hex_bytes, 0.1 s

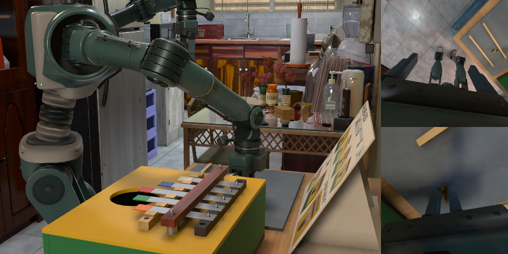R 139 461 1222, 0 100 0, 55 0 83, 17. L -11 149 1694, 0 100 0, 22 0 -98, 110. Base. Camera 498, 0 22 98, 100 1 0

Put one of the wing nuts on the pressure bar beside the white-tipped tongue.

7E276F6F8800800800EAA800800800800800800000800800800
